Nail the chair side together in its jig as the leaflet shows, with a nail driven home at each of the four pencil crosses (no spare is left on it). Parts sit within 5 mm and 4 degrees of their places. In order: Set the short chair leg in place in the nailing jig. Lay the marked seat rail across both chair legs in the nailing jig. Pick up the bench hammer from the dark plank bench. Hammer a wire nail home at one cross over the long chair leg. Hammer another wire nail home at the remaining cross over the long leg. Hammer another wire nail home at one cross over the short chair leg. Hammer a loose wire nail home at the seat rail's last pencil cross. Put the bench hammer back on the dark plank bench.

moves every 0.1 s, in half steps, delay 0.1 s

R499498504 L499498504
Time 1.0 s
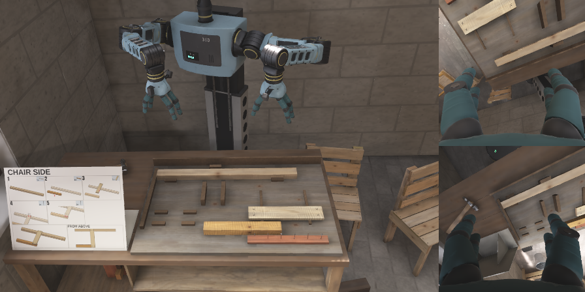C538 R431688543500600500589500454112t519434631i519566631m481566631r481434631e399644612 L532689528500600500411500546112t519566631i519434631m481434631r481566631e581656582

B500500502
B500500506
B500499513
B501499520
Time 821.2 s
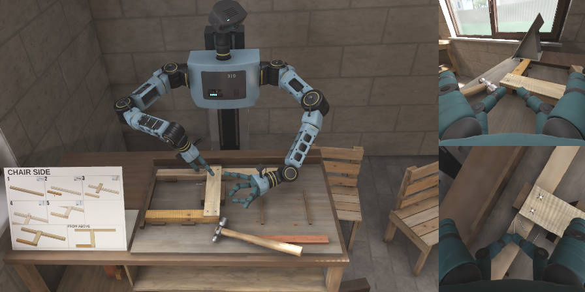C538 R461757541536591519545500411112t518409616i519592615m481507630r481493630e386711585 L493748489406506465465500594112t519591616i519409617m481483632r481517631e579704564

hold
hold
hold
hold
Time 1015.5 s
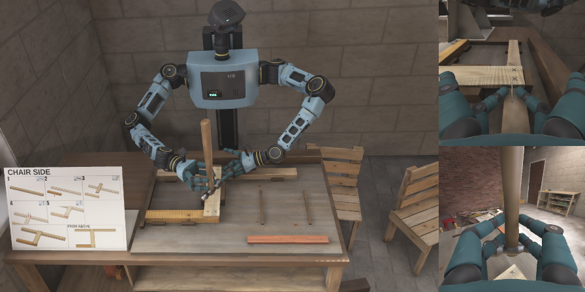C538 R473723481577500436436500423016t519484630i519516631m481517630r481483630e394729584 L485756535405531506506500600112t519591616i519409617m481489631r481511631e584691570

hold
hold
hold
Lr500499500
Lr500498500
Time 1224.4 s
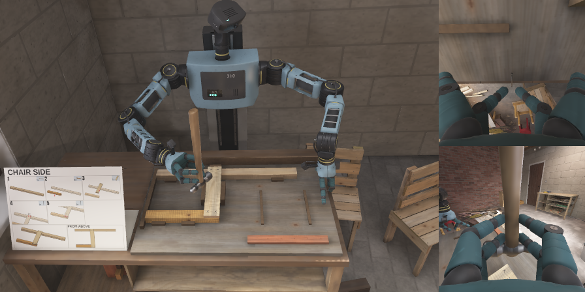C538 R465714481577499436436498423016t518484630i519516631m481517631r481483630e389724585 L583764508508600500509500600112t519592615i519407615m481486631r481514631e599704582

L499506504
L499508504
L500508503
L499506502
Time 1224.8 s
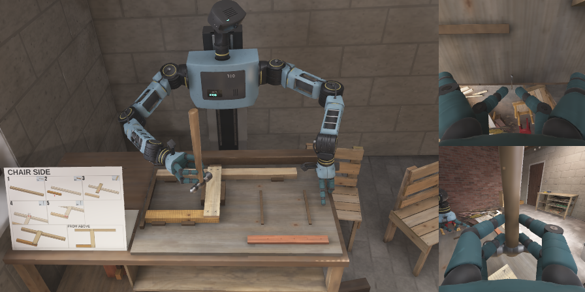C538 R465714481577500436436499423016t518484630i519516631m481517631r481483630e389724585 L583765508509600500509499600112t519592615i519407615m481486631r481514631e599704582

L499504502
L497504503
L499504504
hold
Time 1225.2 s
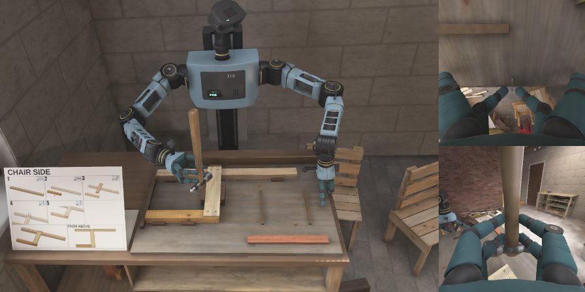C538 R465714481577500436436499423016t518484630i519516631m481517631r481483630e389724585 L583767508509600500509499600112t519592615i519407615m481486631r481514631e599705582

L500502503
L499502502
L499502502
L497502503
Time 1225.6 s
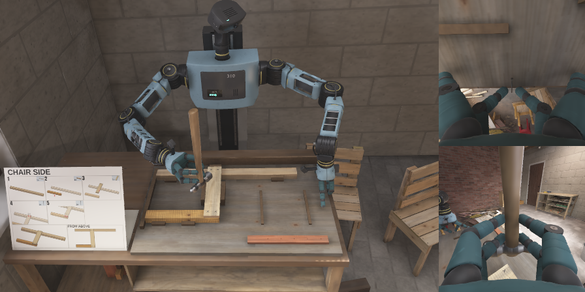C538 R465714481577500436436498423016t518484630i519516631m481517631r481483630e389724585 L583768508509600500509500600112t519592615i519407615m481486631r481514631e599705582

L499502504
Lm500500499
hold
hold
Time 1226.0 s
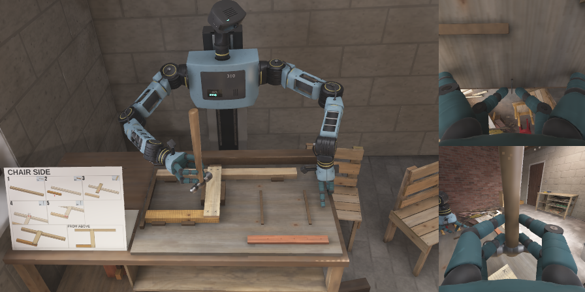C538 R465714481577500436436498423016t518484630i519516631m481517631r481483630e389724585 L583768508509600500509500600112t519592615i519407615m481486631r481514631e599705582

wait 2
Lm500500501
L497496503
Lm500500502
Lm500501502
Lm500501501
L497498503m500501500
Lm500501498
Lm500498498
Lm500496499
L497498503m500496498
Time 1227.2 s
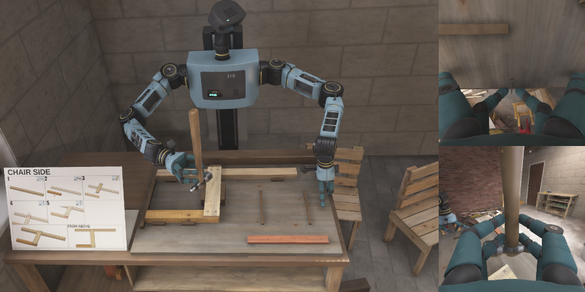C538 R465714481577500436436498423016t518484630i519516631m481517631r481483630e389724585 L582768508509600500509500600112t519592615i519407615m481486632r481514631e599705582

Lm500498499
Lm500500499r500499500
Lm500502501
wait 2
Lm500506501r500492500
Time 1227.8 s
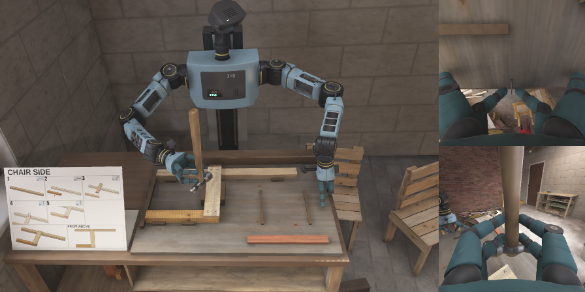C538 R465714481577500436436498423016t518484630i519516631m481517631r481483630e389724585 L582768508509600500509500600112t519592615i519407615m481485631r481514631e599705582

Lm500506501r500494501
Lm500506501r500494501
Lm500507501r500493500
Lm500508499r500493498
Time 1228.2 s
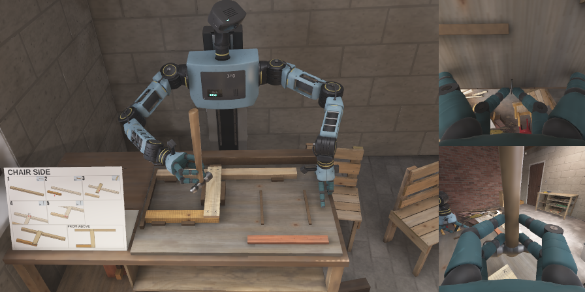C538 R465714481577500436436498423016t518484630i519516631m481517631r481483630e389724585 L582768508509600500509500600112t519592615i519407615m481490633r481507632e599705582

Lm500510497r500494497
Lm500500498r500503499
Lm500494499r500506499
Lm500494499
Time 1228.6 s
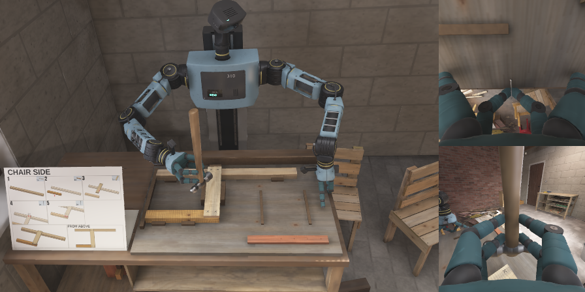C538 R465714481577500436436498423016t518484630i519516631m481517631r481483630e389724585 L582768508509600500509500600112t519592615i519407615m481495631r481505631e599705582

Lm500494499r500507499
Lm500495499r500506500
Lm500496500r500504501
Ri499463477m499462475r499537477 Lm500499502r500500502
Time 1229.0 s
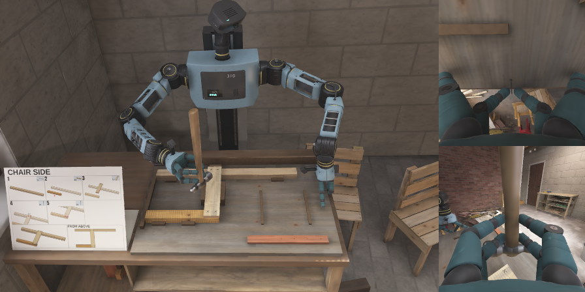C538 R465714481577500436436498423016t518484630i519516631m481517631r481483630e389724585 L582768508509600500509500600112t519592615i519407615m481489630r481512630e599705582

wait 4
L499498502
hold
hold
hold
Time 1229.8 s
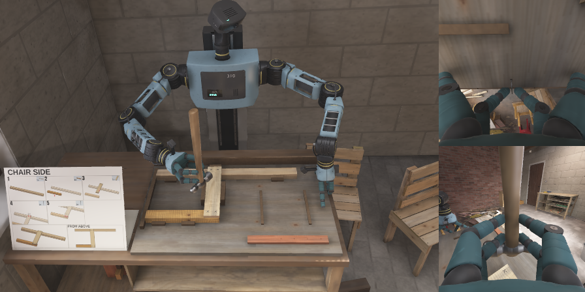C538 R465714481577500436436498423016t518484630i519516631m481517631r481483630e389724585 L583768508508600500509500600112t519592615i519407615m481489632r481512632e599705582

hold
hold
L500498503
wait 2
Lm500505499r500496499
Lm500508498
Lm500510498
Lm500508498
Lm500505499r500497499
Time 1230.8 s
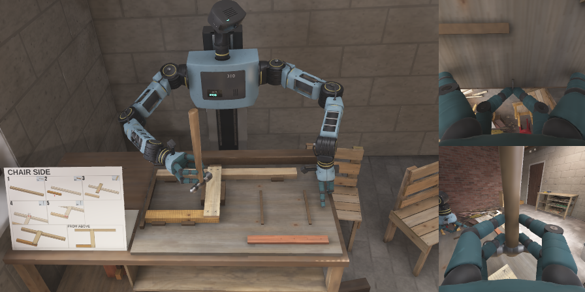C538 R465714481577500436436499423016t518484630i519516631m481517631r481483630e389724585 L583768508509600500509500600112t519592615i519407615m481495631r481510632e599705582

Lm500501499r500495498
Lm500498499r500493497
L500496503m500495499r500492497
Lm500494499r500491496
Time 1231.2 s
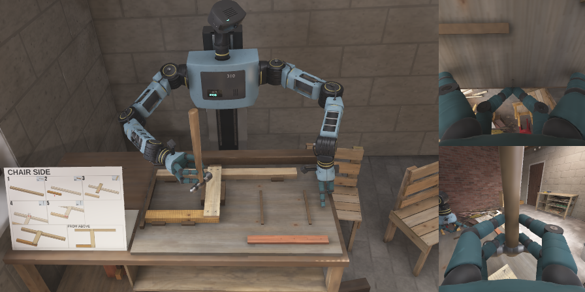C538 R465714481577500436436498423016t518484630i519516631m481517631r481483630e389724585 L583768508509600500509500600112t519592615i519407615m481493631r481508631e599705582

L499494502m500494499
L499492502
L499490504
L499488504m500506501r500508504
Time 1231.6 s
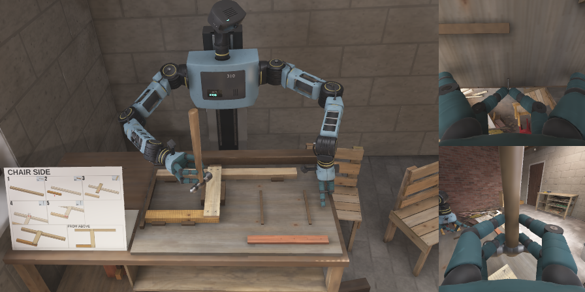C538 R465714481577500436436499423016t518484630i519516631m481517631r481483630e389724585 L583767508509600500509499600112t519592615i519407615m481486630r481502628e599705582

L500488503r500514505
L499488502r500515505
L499488502r500506502
L492490503r500498499
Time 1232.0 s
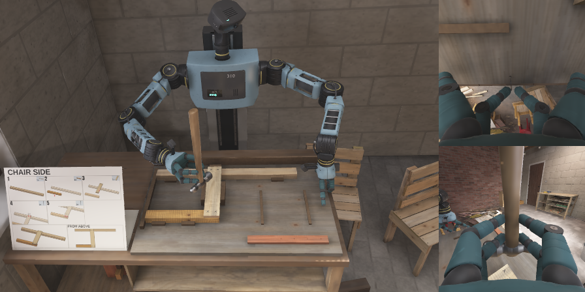C538 R465714481577500436436498423016t518484630i519516631m481517631r481483630e389724585 L583765508508600500509500600112t519592615i519407615m481492631r481515633e599705582

L486490504r500494498
L480492504
L478492505r500496499
L475492505
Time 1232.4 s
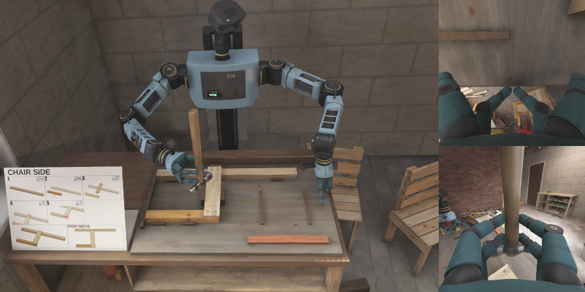C538 R465714481577499436436498423016t518484630i519516631m481517631r481483630e389724585 L580764508509600500509500600112t519592615i519407615m481492631r481509631e599704581

L475490505
L478490505
L482492503
L487496502
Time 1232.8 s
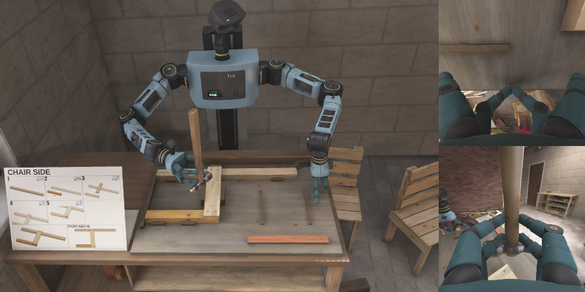C538 R465714481577499436436499423016t518484630i519516631m481517631r481483630e389724585 L576763508509600500509500600112t519592615i519407615m481492631r481508631e598704581

hold
L497498503
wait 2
L506500502
L513500503
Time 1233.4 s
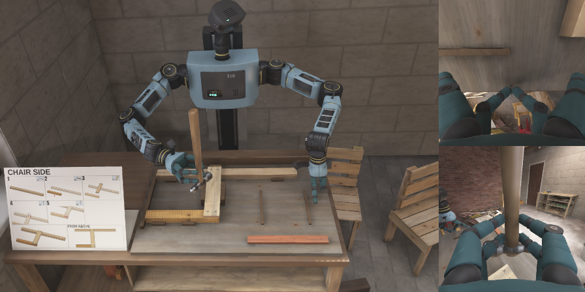C538 R465714481577499436436499423016t518484630i519516631m481517631r481483630e389724585 L575763508509600500509500600112t519592615i519407615m481492631r481508631e598704580

L519502503
L521504503
L521504503
L523504501
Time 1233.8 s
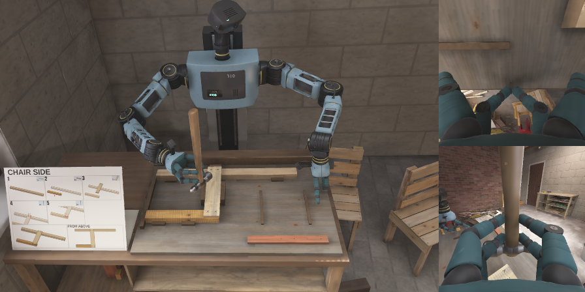C538 R465714481577499436436499423016t518484630i519516631m481517631r481483630e389724585 L578763508508600500509499600112t519592615i519407615m481492631r481508631e599704581

L520504501
L517504502
L511502502
hold
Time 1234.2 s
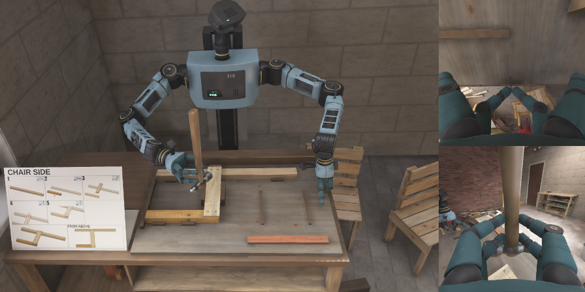C538 R465714481577500436436498423016t518484630i519516631m481517631r481483630e389724585 L582765508508600500509499600112t519592615i519407615m481492631r481508631e599704582

hold
hold
Lm500498500r500506500
Lm500495500
Lm500495500
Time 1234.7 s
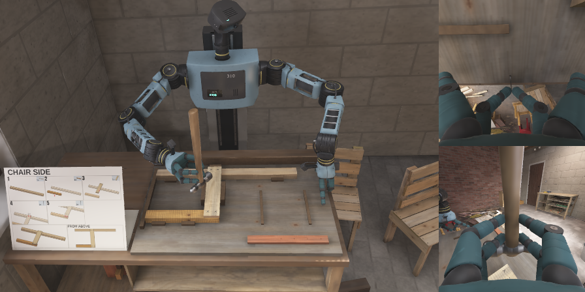C538 R465714481577500436436499423016t518484630i519516631m481517631r481483630e389724585 L582765508509600500509500600112t519592615i519407615m481491631r481510631e599704582

Lm500496500
hold
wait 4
L500500503
L502502501498496499500
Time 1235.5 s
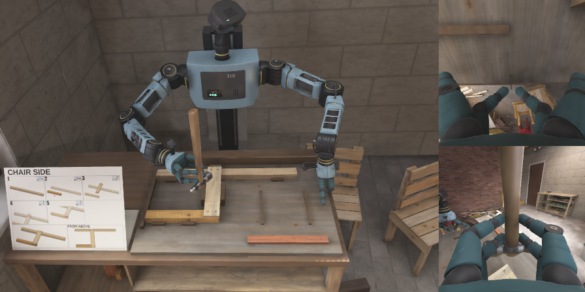C538 R465714481577500436436499423016t518484630i519516631m481517631r481483630e389724585 L582765508509600500509500600112t519592615i519407615m481487631r481514631e599704582

L503504500498494499500
Ri499463476m499462475r499537477 L501504498500492500500
Ri499463476m499462475r499537477 L500504500
Ri499463477m499462475r499537477 L499504502
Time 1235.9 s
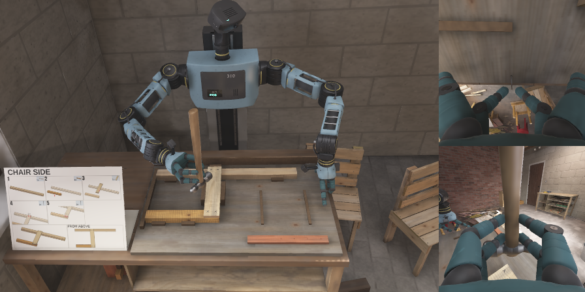C538 R465714481577500436436499423016t518484630i519516631m481517631r481483630e389724585 L583766507509600500505500600112t519592615i519407615m481487631r481514631e599705581

L500504503
Ri499463477m499462475r499537477 L500504503
Ri499463476m499462475r499537477 L500504503
Ri499463476m499462475r499537477 L497504503
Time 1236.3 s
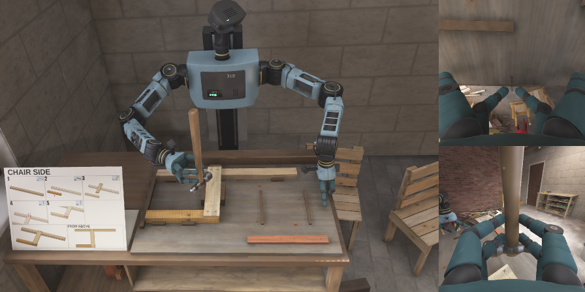C538 R465714481577499436436498423016t518484630i519516631m481517631r481483630e389724585 L583767507509600500505500600112t519592615i519407615m481487631r481514631e599705581

Ri499463476m499462475r499537477 L497504503
Ri499463477m499462475r499537477
Ri499463477m499462475r499537477 L500502503
Ri499463476m499462475r499537477 L500502503
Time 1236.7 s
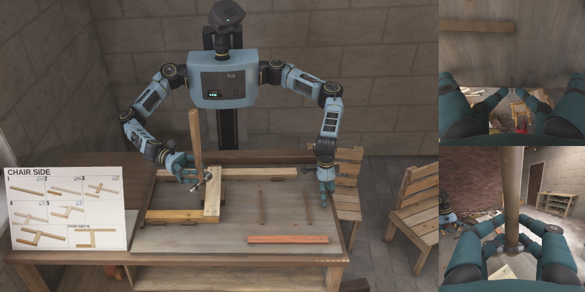C538 R465714481577500436436499423016t518484630i519516631m481517631r481483630e389724585 L583768507509600500505500600112t519592615i519407615m481487631r481514631e599706581

Ri499463476m499462475r499537477
Ri499463476m499462475r499537477 L497502503
Ri499463477m499462475r499537477
Ri499463477m499462475r499537477
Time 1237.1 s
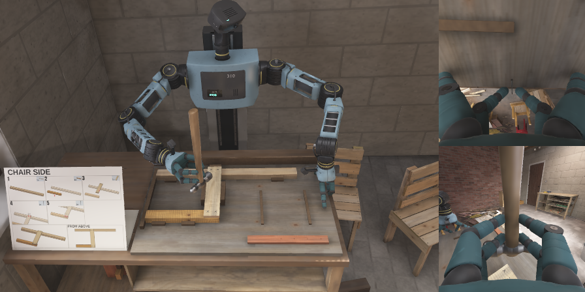C538 R465714481577500436436499423016t518484630i519516631m481517631r481483630e389724585 L583768507509600500505500600112t519592615i519407615m481487631r481514631e598706581

Rt501524488i499463476m499462475r499537477
Ri499463476m499462475r499537477
Ri499463476m499462475r499537477
Ri499463477m499462475r499537477
Ri499463477m499462475r499537477
Ri499463477m499462475r499537477
Ri499463476m499462475r499537477
L500496503
hold
hold
L500498503
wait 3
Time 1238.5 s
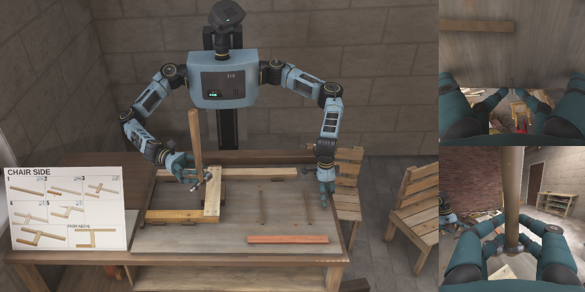C538 R465714481577500436436499423016t519484630i519516631m481517631r481483630e389724585 L583768507509600500505500600112t519592615i519407615m481487631r481514631e598706581

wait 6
L500500503
hold
hold
hold
hold
L497496503
hold
hold
hold
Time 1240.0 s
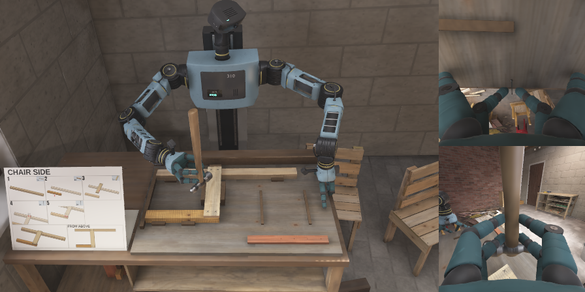C538 R465714481577500436436498423016t519484630i519516631m481517631r481483630e389724585 L583768507509600500505500600112t519592615i519407615m481487631r481514631e598706581

hold
hold
Lm500505500r500494500
hold
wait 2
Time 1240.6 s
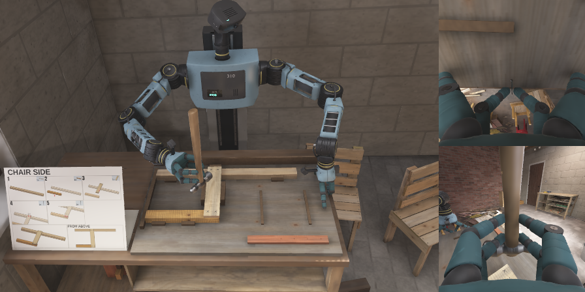C538 R465714481577500436436498423016t519484630i519516631m481517631r481483630e389724585 L583768507509600500505500600112t519592615i519407615m481491631r481509631e598706581

hold
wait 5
L500496503
L500494503
L500492503
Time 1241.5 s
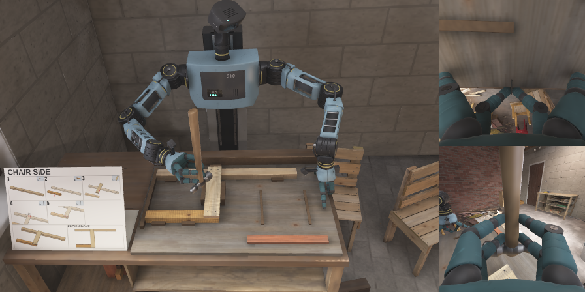C538 R465714481577500436436498423016t519484630i519516631m481517631r481483630e389724585 L583768507509600500505500600112t519592615i519407615m481491631r481508631e598706581

L500492503
L500492503
L500490503
L499488504
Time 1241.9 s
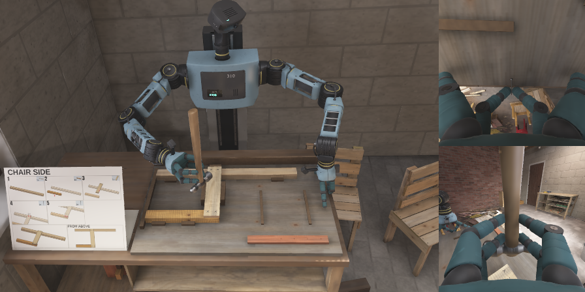C538 R465714481577499436436498423016t519484630i519516631m481517631r481483630e389724585 L583767507509600500505500600112t519592615i519407615m481491631r481508631e599705581

L497488503
L495488503
L487490502
L480490504
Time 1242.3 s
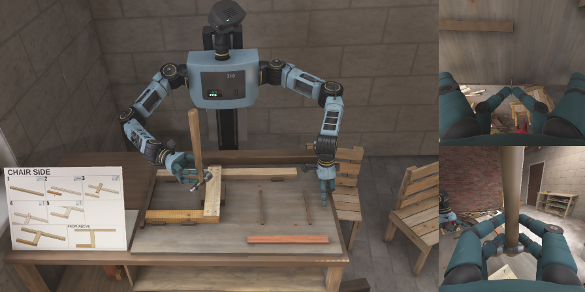C538 R465714481577499436436498423016t519484630i519516631m481517631r481483630e389724585 L583766507509600500505500600112t519592615i519407615m481491631r481508631e599705582

L475490505
L473490503
L473492503
L473492503
